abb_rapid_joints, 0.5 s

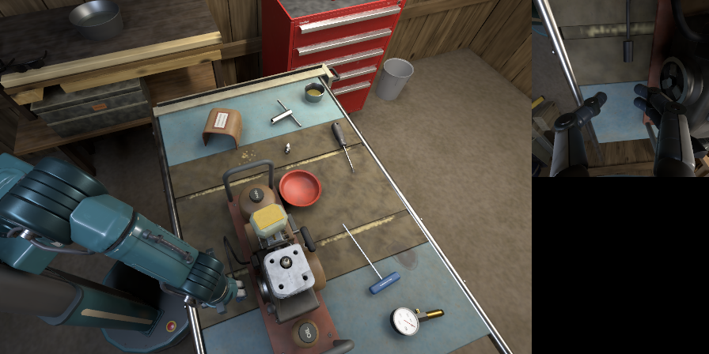R joints 84 2 41 100 0 34 -41, 100 -509 99, 1 -9 -100, 70 -71 7, 33, tips 0 -24 122, 10 23 123, -10 23 123. Torso joints 837. Camera 63 -629 797, 46 22 -86, 43 -90 0
MoveAbsJ [84.1,1.8,40.7,100.2,0.0,33.9,-40.6], vmax, fine, tool0;
g_MoveTo 32.9;
Set_thumb [0.0,-24.1,122.0];
Set_index [9.7,23.2,123.0];
Set_middle [-9.7,23.3,123.0];
Set_torso [836.8];

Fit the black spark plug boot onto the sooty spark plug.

MoveAbsJ [83.1,1.8,43.1,100.7,-0.2,31.1,-39.3], vmax, fine, tool0;
g_MoveTo 33.6;
Set_thumb [0.0,-24.4,122.1];
Set_index [9.7,23.5,123.0];
Set_middle [-9.7,23.7,123.0];
